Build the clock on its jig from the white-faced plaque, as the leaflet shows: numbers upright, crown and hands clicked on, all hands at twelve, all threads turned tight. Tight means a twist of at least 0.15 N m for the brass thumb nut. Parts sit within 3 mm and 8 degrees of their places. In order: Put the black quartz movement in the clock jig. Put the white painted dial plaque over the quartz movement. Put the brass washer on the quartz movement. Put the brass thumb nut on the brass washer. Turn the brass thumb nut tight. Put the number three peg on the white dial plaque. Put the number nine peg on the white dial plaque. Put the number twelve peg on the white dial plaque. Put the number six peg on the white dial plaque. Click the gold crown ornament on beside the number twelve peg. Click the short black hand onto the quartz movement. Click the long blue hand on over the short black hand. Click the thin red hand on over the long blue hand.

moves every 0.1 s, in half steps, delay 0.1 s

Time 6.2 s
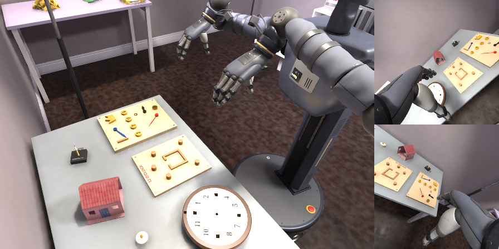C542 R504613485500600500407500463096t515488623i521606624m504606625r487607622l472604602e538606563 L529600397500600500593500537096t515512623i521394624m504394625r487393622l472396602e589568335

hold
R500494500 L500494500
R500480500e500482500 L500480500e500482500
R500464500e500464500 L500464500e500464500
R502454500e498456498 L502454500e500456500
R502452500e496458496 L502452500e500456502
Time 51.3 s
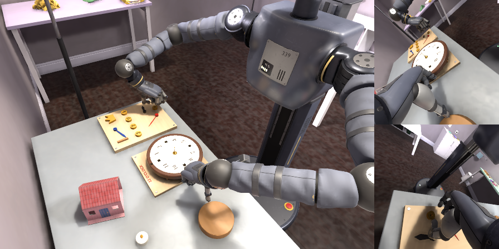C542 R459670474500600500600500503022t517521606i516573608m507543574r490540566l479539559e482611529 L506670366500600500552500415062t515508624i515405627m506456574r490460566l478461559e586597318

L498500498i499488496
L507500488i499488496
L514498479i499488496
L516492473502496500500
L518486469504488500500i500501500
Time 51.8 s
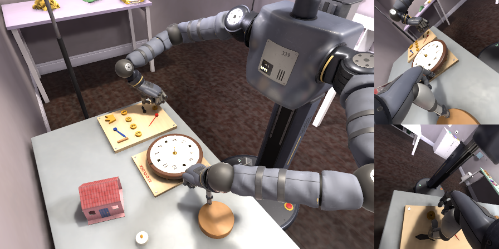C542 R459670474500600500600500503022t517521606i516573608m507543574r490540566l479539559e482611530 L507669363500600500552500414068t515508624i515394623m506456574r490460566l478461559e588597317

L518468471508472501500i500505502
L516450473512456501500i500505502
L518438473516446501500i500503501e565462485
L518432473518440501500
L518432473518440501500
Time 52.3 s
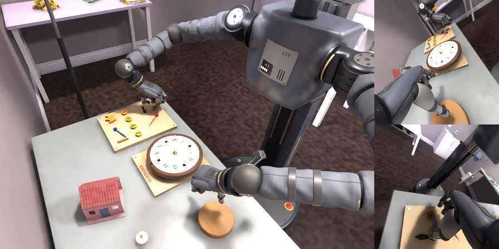C542 R459670474500600500600500503022t517521606i516573608m507543574r490540566l479539559e482611530 L512657356497599510579509439065t515507624i515399625m506456574r490460566l478461559e602592313

L518434473520440500500
L518436473520442500500
L518440475516448501500
L511458485512462501500
L505478492506478500500
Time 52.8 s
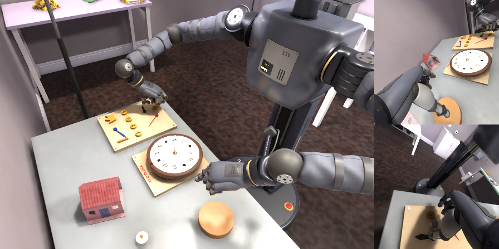C542 R459670474500600500600500503022t517521606i516573608m507543574r490540566l479539559e482611529 L516640349487597522598516489064t515507624i515401626m506456574r490460566l478461559e621583313

L502492496502490498500
hold
hold
hold
R500518500
R500536500t500504500i500496500
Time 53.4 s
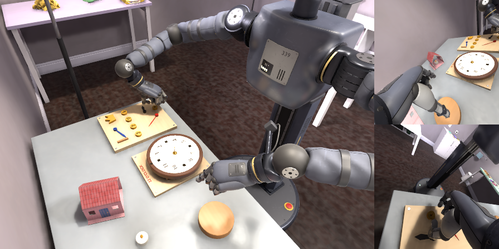C542 R459670474500600500600500503022t517521606i516573608m507543574r490540566l479539559e482611529 L517638348486596523599516496064t515507624i515401626m506456574r490460566l478461559e623583313

R502536500t500505500i500495500
R500526502i501495500
R500514500i501495500
Ri500495500
Rt500502500i500495500
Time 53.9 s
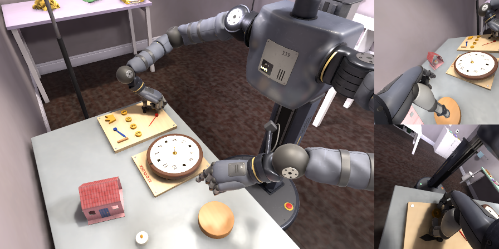C542 R459678474500600500600500503014t517526606i517567608m507543574r490540566l479539559e483614528 L517638348486596523599516496064t515507624i515401626m506456574r490460566l478461559e623583313

Rt501503500i501495500
Rt500500499i500499499
Rt501503498i501497498m500500498r500500498l500500499
R500502500t500506497i501494496m500500497r500500497l501500497
Rt500507498m500500497
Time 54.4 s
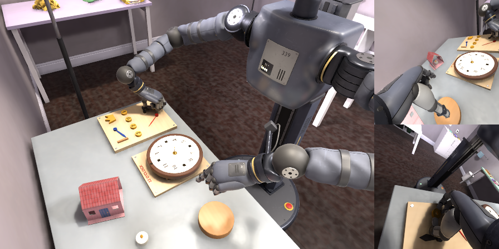C542 R459678474500600500600500503012t517527606i518563607m507543573r490540565l479539559e483614528 L517638348486596523599516496064t515507624i515401626m506456574r490460566l478461559e623583313

R500498500t500507498i501492497m500500497r500500497l501501497
R500496500m500500497r500500497
R500486500m500500497l501500498
R502472496500498500500m500500497r500501497l500500498
R510444477500492500500
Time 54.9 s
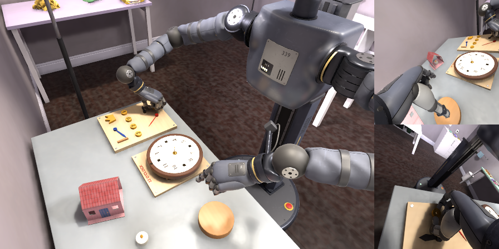C542 R459677474500600500600500503010t517529606i518564608m507544568r490540561l479540555e482614528 L517638348486596523599515496064t515507624i515401626m506456574r490460566l478461559e623583313

R518420449500486500500m500500497r500501497l500501498e476478478
R528416418500480500500e459466455 Le500494500
R536426394500474500500e448458426
R539454383500470498500i502491496m500501498r500501498l500501499e447462404
R541484381500470498500e456476390
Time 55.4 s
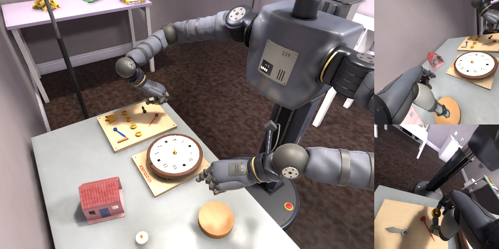C542 R465658457499600500598501518010t517529606i518564608m507544565r490541558l479540552e474606519 L517638349486596523599516496064t515507624i515401626m506456574r490460566l478461559e623582313

R541498381500470500500e465480379
R541500381500468500500m500501499r500502499l500501499e476480372
R541498381498468500500e486474369
R541498381498470500500e500480368
R541500385498470500500e512478369
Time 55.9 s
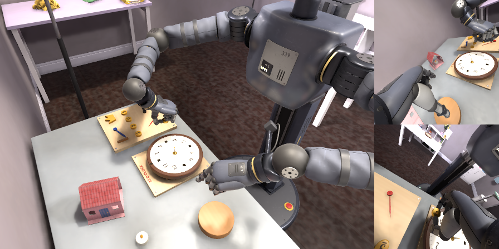C542 R477656424500600500588500547010t517529606i518564608m507545562r490543556l478542551e466600485 L517638348486596523599515496064t515507624i515401626m506456574r490460566l478461559e623582313

R538502395500472500500e524480375
R528502422500480500500e525492410
R518506453498488500500e518502447
R506512480
R500514496
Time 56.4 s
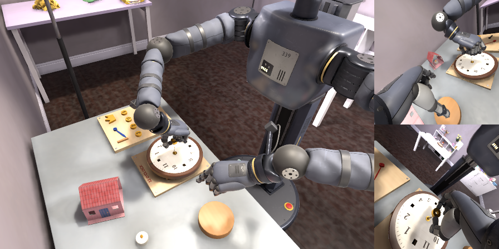C542 R485657400500600501576499565010t517529606i518564608m507545562r490543556l478542551e471597457 L517638348486596523599516496064t515507624i515401626m506456574r490460566l478461559e623582313

R500512500
R500508500
hold
hold
hold
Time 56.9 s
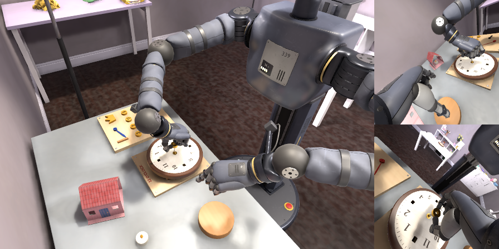C542 R485659399500600500576500565010t517529606i518564608m507545562r490543556l478542551e472598456 L517638348486596523599516496064t515507624i515401626m506456574r490460566l478461559e623582313

hold
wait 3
R502502502
R502506502
R500512500
R500516500
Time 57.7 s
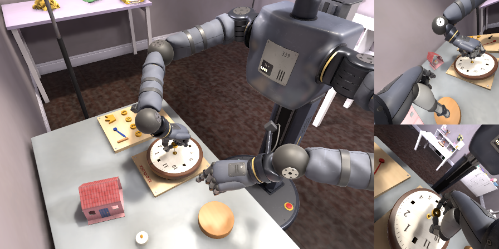C542 R486660399500600500576500565010t517529606i518564608m507545562r490543556l478542551e472598456 L517638348486596523599516496064t515507624i515401626m506456574r490460566l478461559e623582313

R500520500
R500522500
R500522500
R500522500
R500518500
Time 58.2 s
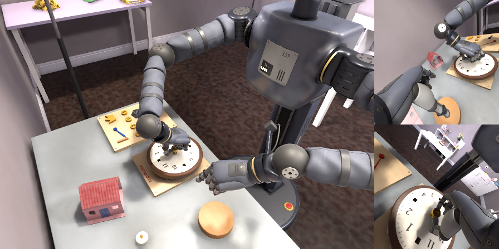C542 R486665399500600500576500565010t517529606i518564608m507545562r490543556l478542551e473601455 L517638348486596523599516496064t515507624i515401626m506456574r490460566l478461559e623582313

R500512500
R500506500
hold
R500502502
hold
R500502502500504500500
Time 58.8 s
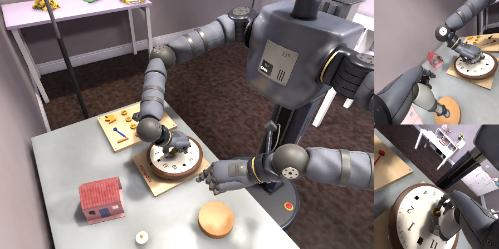C542 R486668399500600500576500565010t517529606i518564608m507545562r490543556l478542551e473603455 L517638348486596523599516496064t515507624i515401626m506456574r490460566l478461559e623582313

R500502500500530502500
R498502500500562502500e485502539
R498502500498590500500
R496502502498608500500t502506498
R496502502500616498500e480510603
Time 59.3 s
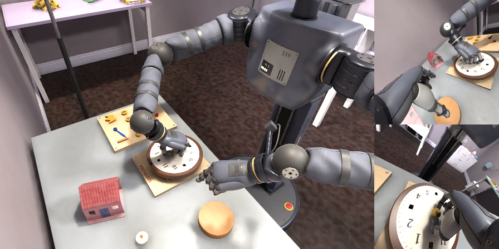C542 R485668399499600500596501528010t517529606i518564608m507545562r490543556l478542551e471604464 L517638348486596523599516496064t515507624i515401626m506456574r490460566l478461559e623582313

R496502502500618498500
R496502504498614500500
R496502504498608500500e497490596
R498502504498594500500
R498502504498580500500
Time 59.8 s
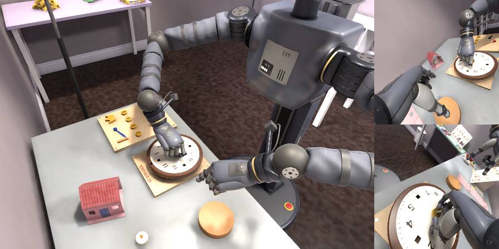C542 R484668399499600501571501430010t517529607i518564607m507545562r490543556l478542551e467604490 L517638348486596523599516496064t515507624i515401626m506456574r490460566l478461559e623582313

R500502504500572500500
R500502504500570500500e504500530
R500502504500572500500
R502502504498572500500
R502504504498574500500
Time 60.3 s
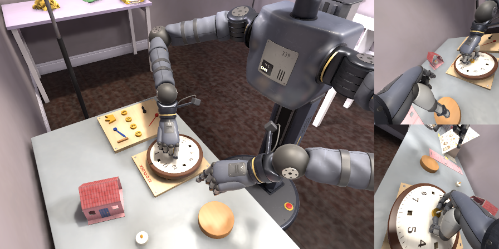C542 R484668400500600501509501400010t517529607i518564608m507545562r490543556l478542551e468603500 L517638348486596523599515496064t515507624i515401626m506456574r490460566l478461559e623582313

R502502504500584500500
R502502504500594500500
R502502504500604500500
R502502504500612500500e520558421
R502502502500604502500
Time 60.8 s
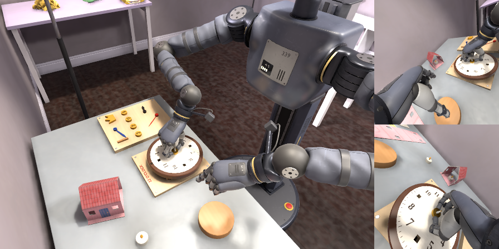C542 R484668401501600500426500433010t518529607i518564608m507545562r490543556l478542551e472616495 L517638348486596523599516496064t515507624i515401626m506456574r490460566l478461559e623582313

R502502502500586502500t501505497i500493497
R502502502500552500500t500502499i500497499
R500502500502520500500t500499500i500501500
Rt500498500i501502500
Rt500496501i500503500
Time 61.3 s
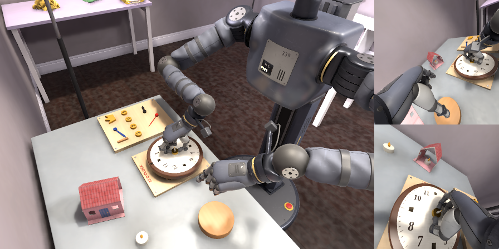C542 R485669401500600500402500479012t517528607i518565608m507545562r490543556l478542551e477626480 L517638348486596523599516496064t515507624i515401626m506456574r490460566l478461559e623582313

R500500500t500496500i500504500
Rt499494500i499506500m500499504r500498504l500498503
Rt499497500i499504500m500498507l500499503
Rm500499508r500498507l501498505
Rm500500507r500500504
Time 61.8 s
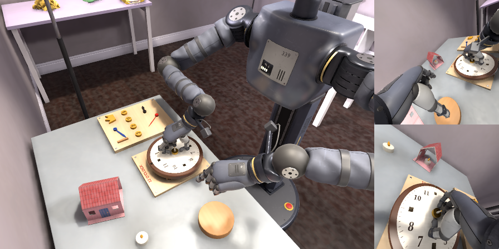C542 R485669401500600500402500479021t517522607i517571608m507544566r490542559l478541553e477626480 L517638348486596523599516496064t515507624i515401626m506456574r490460566l478461559e623582313

Rr500500504l500500503
Rt500500499m500500503l500500503
Rr500500502l500500502
R500498500500476500500
R498496498500442500500r500499501l501500501e478466548
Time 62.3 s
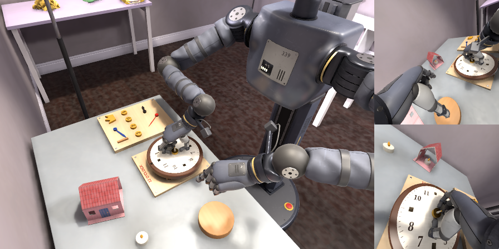C542 R485669401500600500403500477020t517522606i517571608m507544574r490541564l478540558e477626480 L517638348486596523599516496064t515507624i515401626m506456574r490460566l478461559e623582313

R498496498500414500500r500499501
R498496500500396500500l500499501
R500496500500390500500e478436577
R500498498498392498500
R498498498498404498500e482434531
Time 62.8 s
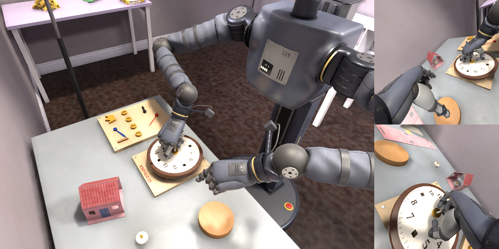C542 R485668400499600501456501410020t517522606i517571608m507544574r490540566l478539560e471613497 L517638349486596523599516496064t515507624i515401626m506456574r490460566l478461559e623582313

R498498498498420498500
R498498498498428498500
R498500498498432500500
R498498498500432500500
R500498498500432500500
